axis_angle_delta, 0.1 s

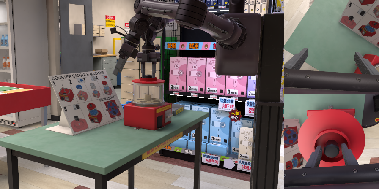R 469 24 253, -1 0 -100, -98 21 0, 46. L 525 321 303, 41 9 -91, 20 -98 0, 110. Base. Camera 66 1577 420, 27 -95 -16, -96 -27 1

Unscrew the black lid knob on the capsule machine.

right position: 0.0 0.0 0.0; rotation: 0.00 0.00 -1.00 21.0
left position: 0.0 0.0 0.0
base: 0.0 0.0 0.0
